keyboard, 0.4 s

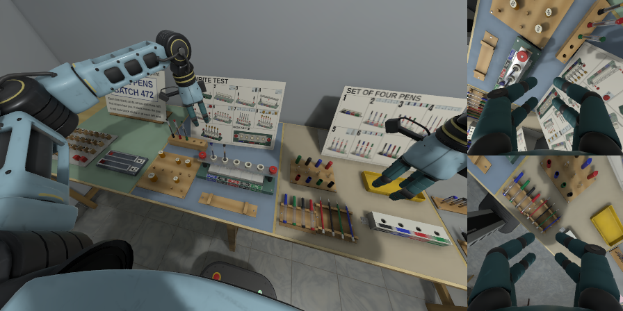R 356 309 176, 0 100 0, 82 0 57, 30, tips 19 -23 131, 19 23 131, -19 24 131, -19 -23 131. L -121 343 463, 13 99 4, -33 0 94, 23, tips 19 20 131, 19 -19 131, -19 -19 131, -19 19 131. Base. Head 15 50. Camera 567, 0 77 64, 100 0 0

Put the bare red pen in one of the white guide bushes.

L> a73 f12 w61 k3 q15 j4
